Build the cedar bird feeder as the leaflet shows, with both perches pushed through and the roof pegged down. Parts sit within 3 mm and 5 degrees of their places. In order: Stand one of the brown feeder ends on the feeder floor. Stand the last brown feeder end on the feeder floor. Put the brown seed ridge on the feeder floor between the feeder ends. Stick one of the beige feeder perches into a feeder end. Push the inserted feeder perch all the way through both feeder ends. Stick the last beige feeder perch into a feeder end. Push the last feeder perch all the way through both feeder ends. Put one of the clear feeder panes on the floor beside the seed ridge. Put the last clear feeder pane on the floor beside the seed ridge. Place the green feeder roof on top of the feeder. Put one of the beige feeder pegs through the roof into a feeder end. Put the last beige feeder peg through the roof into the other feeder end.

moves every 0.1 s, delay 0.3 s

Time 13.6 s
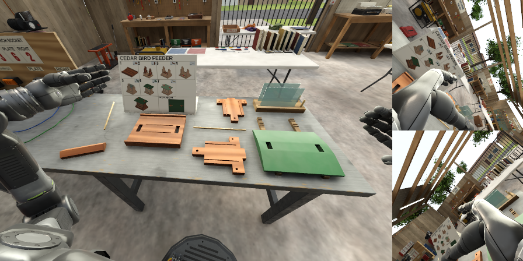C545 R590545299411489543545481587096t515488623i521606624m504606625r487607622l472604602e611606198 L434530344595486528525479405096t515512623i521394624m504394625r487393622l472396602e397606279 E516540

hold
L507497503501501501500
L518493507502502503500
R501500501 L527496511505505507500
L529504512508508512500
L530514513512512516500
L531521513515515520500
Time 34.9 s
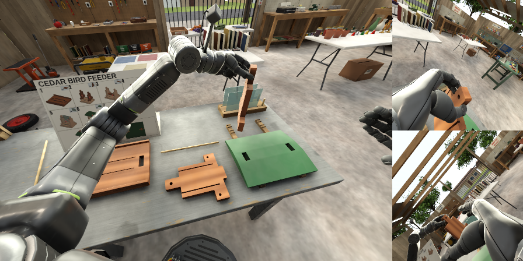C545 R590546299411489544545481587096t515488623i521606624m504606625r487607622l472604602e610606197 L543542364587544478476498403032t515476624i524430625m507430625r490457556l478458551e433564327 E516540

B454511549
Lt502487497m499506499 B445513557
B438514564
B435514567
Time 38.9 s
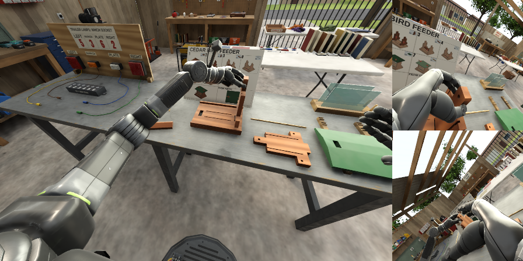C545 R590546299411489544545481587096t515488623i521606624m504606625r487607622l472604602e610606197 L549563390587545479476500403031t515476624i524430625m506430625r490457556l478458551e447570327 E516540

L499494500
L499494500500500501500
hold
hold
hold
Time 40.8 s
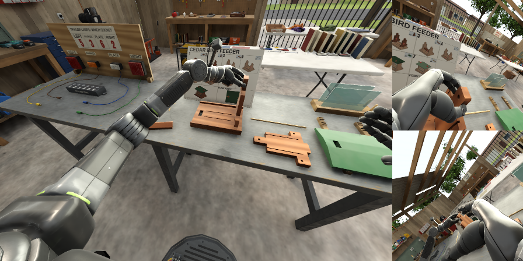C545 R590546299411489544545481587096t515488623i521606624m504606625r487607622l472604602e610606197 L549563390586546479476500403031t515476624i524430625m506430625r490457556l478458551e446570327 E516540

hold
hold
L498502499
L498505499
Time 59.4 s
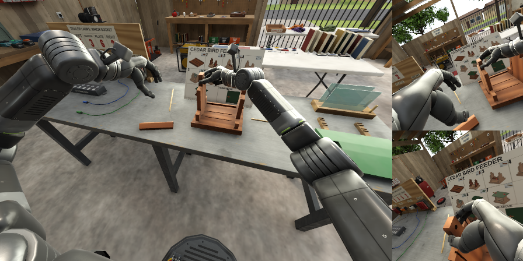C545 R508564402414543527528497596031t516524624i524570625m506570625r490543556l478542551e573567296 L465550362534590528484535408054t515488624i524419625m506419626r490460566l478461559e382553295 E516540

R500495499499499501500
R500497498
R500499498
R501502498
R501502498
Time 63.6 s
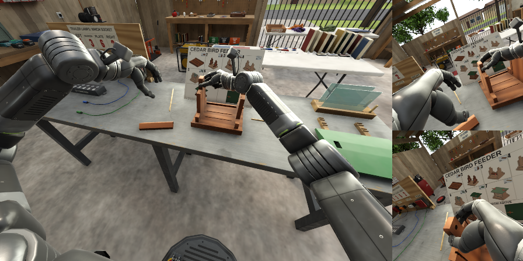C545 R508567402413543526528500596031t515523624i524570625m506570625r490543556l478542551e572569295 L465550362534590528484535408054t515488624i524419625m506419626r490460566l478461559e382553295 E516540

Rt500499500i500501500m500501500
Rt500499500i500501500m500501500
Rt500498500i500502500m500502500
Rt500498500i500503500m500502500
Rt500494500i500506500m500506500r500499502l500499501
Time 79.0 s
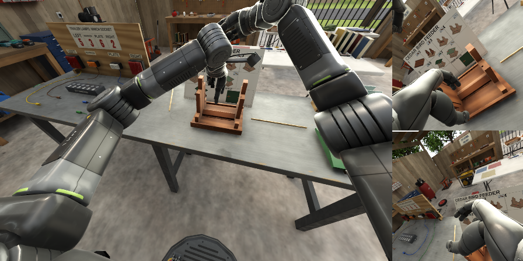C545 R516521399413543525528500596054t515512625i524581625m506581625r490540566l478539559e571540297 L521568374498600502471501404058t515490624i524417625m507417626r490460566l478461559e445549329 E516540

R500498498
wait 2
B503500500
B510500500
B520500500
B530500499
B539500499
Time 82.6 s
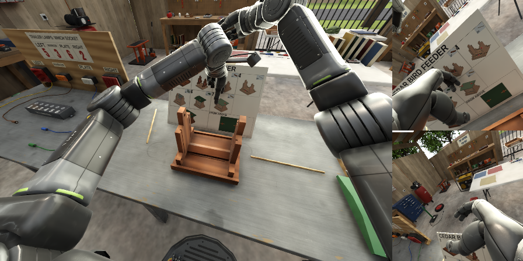C545 R515520399413543526528500596054t515512625i524581625m506581625r490540566l478539559e571540297 L521568374497600502471501404060t515495625i522410626m506429620r490460566l478461559e445549329 E516540

Lm500502493
Lm500500495
hold
hold
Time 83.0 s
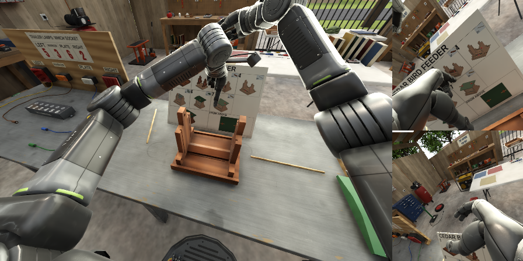C545 R515520399413543526528500596054t515512625i524581625m506581625r490540566l478539559e571540297 L522568374497600502471501404070t515512623i516396624m506457579r490460566l478461559e445549329 E516540

hold
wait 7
L487505500500506500500t500493502i500502501
L473511502499512499500t500488502i500507501
L460516504498516499500t500485501i500512501
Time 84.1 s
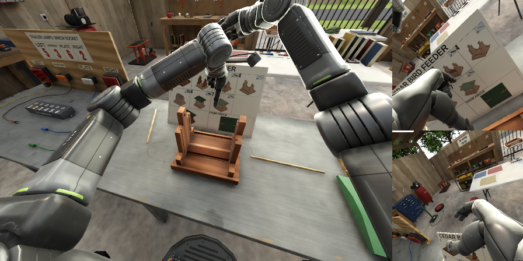C545 R515520399413543526528500596054t515512625i524581625m506581625r490540566l478539559e571540297 L522568374497600502471501404071t515512623i515397625m506457574r490460566l478461559e445549329 E516540

L457516504498518498500t500488497i500512497
L456517504498519498500t500491493i500510493
L456518504498519499500t500490486i500511485
L457518504498519499500t501490485i501511485
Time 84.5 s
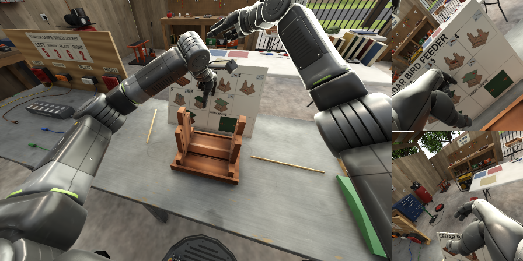C545 R515520399413543526528500596054t515512625i524581625m506581625r490540566l478539559e572540297 L510573375498600500456500410053t515499625i515407626m506457574r490460566l478461559e434554328 E516540

L458517504498519499500t501490488i501510489
L457517504498519499500t501487494i501510496e469508484
L457518504498519499500i501509499e474507485
L457518505498519498500t501489500i501505500e478506486
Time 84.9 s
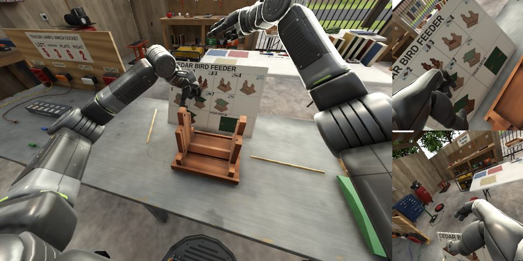C545 R515520399414543526528500596054t515512625i524581625m506581625r490540566l478539559e572540297 L494580377500600498436499424034t516488612i516421612m506457574r490460566l478461559e417561322 E516540

L457518504498519498500t501493500i501505500
L457518504499519499500t500502500i500503499
L458518504499519499500t500498497i502511496m500500498r500499498l501500499
L458519504498519499500t500502500i500502500m500499500r500500501l501500501
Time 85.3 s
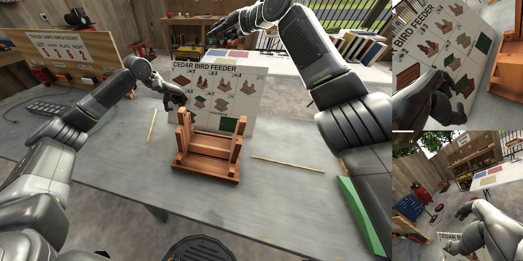C545 R516520399413543526528500596054t515512625i524581625m506581625r490540566l478539559e572540297 L477587379501600495417498444016t517475607i517431608m506457574r490460566l478461559e405564316 E516540

L459520504498519499500t500498500m500500501r500500501
L460523503499519500500t500496499i500502500m500500501r500500501l500500501
L464524503499518500500t501488496i502511495m500500497r500500497l500500498
L471526502499514500500t501499500i500499500m501500500r499500500l499500500
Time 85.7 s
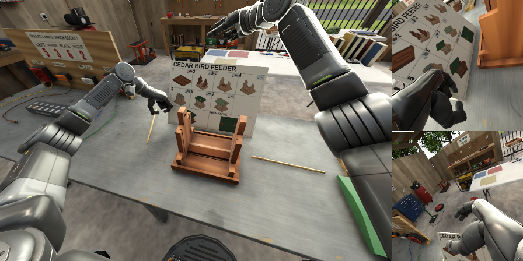C545 R516520399414543526528500596054t515512625i524581625m506581625r490540566l478539559e572540297 L457596381502600492404499471010t517472606i518438607m506456573r490460565l479461559e402566313 E516540

L481525501499510500500t500503502m500500501l500500501
L490516500r500500502l500500501
L497505500500502500500
hold
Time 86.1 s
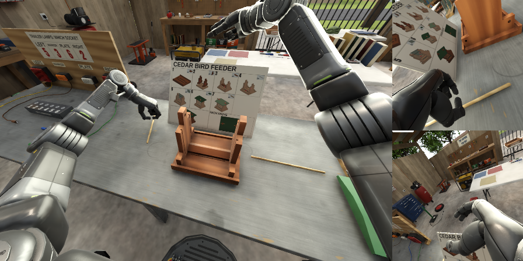C545 R516520399414543526528500596054t515512625i524581625m506581625r490540566l478539559e572540297 L443607383501599490400500493002t518466604i519441606m507457573r490460565l478461559e405568314 E516540

hold
hold
hold
L501505498
L501512498501499501500
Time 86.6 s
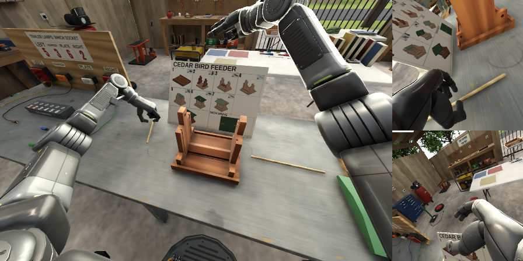C545 R516520399413543526528500596054t515512625i524581625m506581625r490540566l478539559e572540297 L441610383501599489400500496010t517471607i518435607m506457574r490460566l478461560e406568315 E516540

L501515498
L500512498
L501507499
L501502499
hold
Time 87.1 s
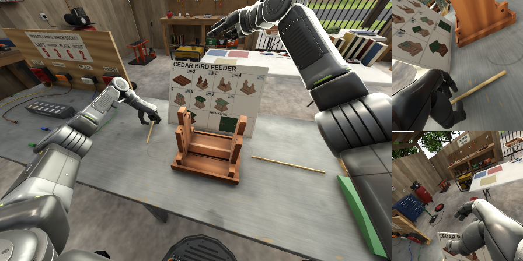C545 R516520399413543526528500596054t515512625i524581625m506581625r490540566l478539559e572540297 L441615383500600490400500495010t517471607i518435607m506457574r490460566l478461560e406570314 E516540

Lt500497500i500502501
Lt500495500i500504501
Li500505500
Lt500497500i500505500
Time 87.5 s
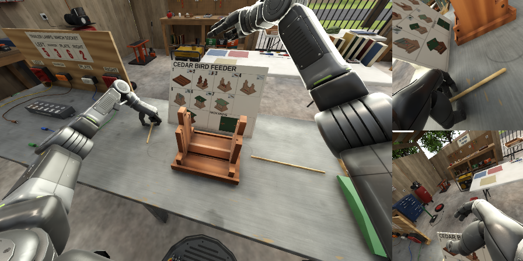C545 R516520399413543526528500596054t515512625i524581625m506581625r490540566l478539559e572540297 L441617383500600490400500495010t517471607i518435607m506457574r490460566l478461560e407571314 E516540

Li501506500
Lt500499500i501505500
Lt500498500i501505500
Lt500497500i500505500
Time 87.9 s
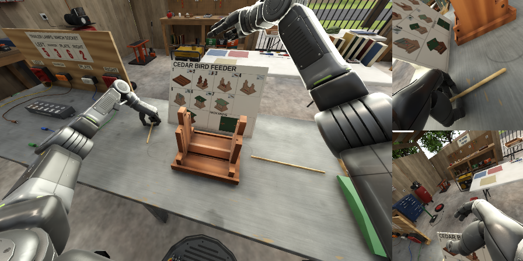C545 R516520399413543526528500596054t515512625i524581625m506581625r490540566l478539559e572540297 L441617383500600490400500495002t517466607i518440608m506457574r490460566l478461560e406571314 E516540

Li500505500
Lt500500499i500501499
Lt501498497i501503497m500500498r500500498l500500499
Lt501495496i501505496m500500497r500500497l501500497
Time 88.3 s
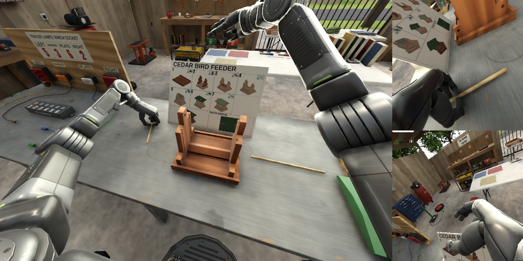C545 R516520399413543526528500596054t515512625i524581625m506581625r490540566l478539559e572540297 L441617383500600490400500495000t517464607i519446609m506457574r490460566l478461560e406571314 E516540

Lm500500497
Lt500494498i501506497m500500497r500500497
Lm500500497r500500497l501499497
Lm500500497
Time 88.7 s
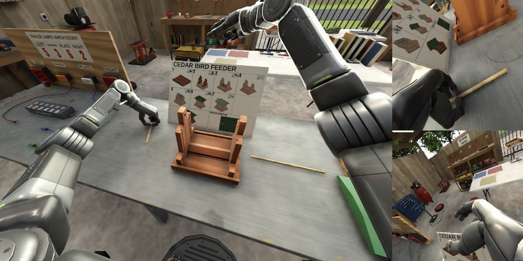C545 R516520399413543525528500596054t515512625i524581625m506581625r490540566l478539559e572540297 L441617383500600490400500495000t518464606i519446607m506457572r490460564l479461558e407571314 E516540

Lm500500497r500500497
Lm500500497r500500497l500500498
hold
L501498498m500500497r500499497l500500498
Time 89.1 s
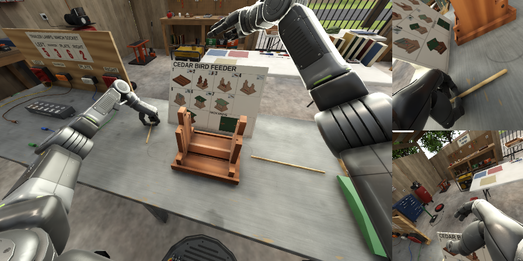C545 R516520399413543526528500596054t515512625i524581625m506581625r490540566l478539559e572540297 L441617383500600490400500495000t518464606i519447608m506457569r490460561l479460555e407571314 E516540

L501493498
L500486499
L500479499m500499498r499499499l500499499
L501476498
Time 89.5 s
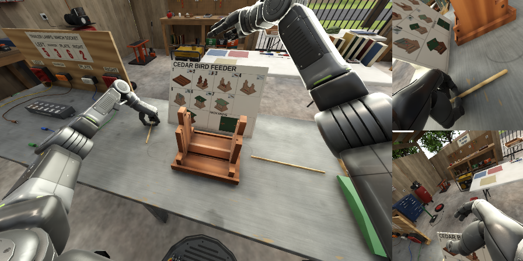C545 R516520399413543526528500596054t515512625i524581625m506581625r490540566l478539559e572540297 L441617383500600490400500495000t517464606i519447608m506457566r491460558l479460553e406571314 E516540

L501473498e499487503
L501474499r500498499l500499499
L501482499
hold
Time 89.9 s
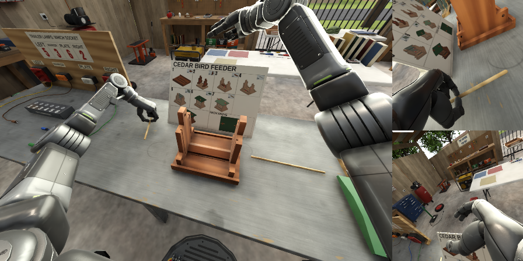C545 R516520399413543526528500596054t515512625i524581625m506581625r490540566l478539559e572540297 L441610383500600490400500495000t517464606i519447608m506456563r490459557l479459552e406569314 E516540

hold
hold
L500498498
hold
hold
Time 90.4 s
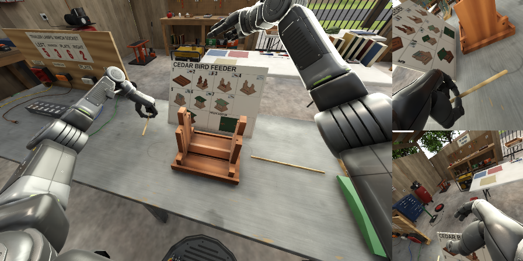C545 R516521399413543526528500596054t515512625i524581625m506581625r490540566l478539559e572540297 L441603383500600490400500495000t517464606i519447608m506456563r490457556l478458551e405565315 E516540

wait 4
R501499498
hold
hold
B499497502
B496488509
L502498498 B491474518
B486461527
B482450534
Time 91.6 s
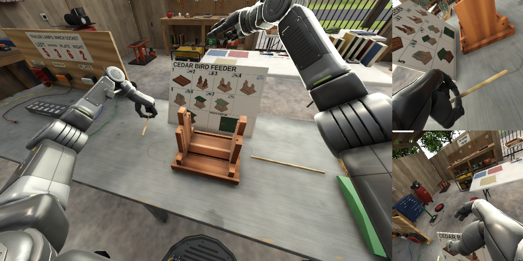C545 R516521399414543526528500596054t515512625i524581625m506581625r490540566l478539559e572540297 L441603383500600490400500495000t517464606i519447608m506456563r490457556l478458551e406565315 E516540

B480443539
B480440542
B480440542
B481443540
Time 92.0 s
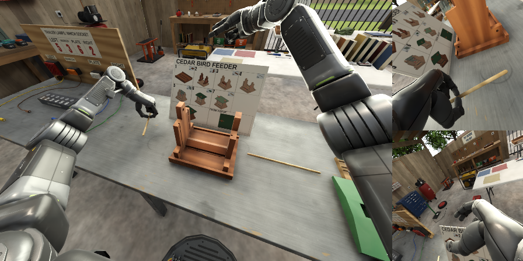C545 R517520398414543526528500596054t515512625i524581625m506581625r490540566l478539559e574540296 L442603382500600490400500495000t517464606i519447608m506456563r490457556l478458551e406565314 E516540

B483451534
B487461527
B491473519
B495486510
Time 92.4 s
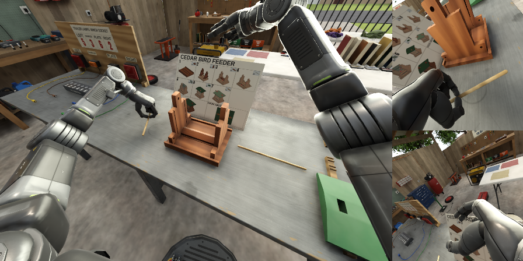C545 R516521399413543525528500596054t515512625i524581625m506581625r490540566l478539559e572540297 L441603383500600490400500495000t517464606i519447608m506456563r490457556l478458551e405566316 E516540

hold
hold
hold
R502498497
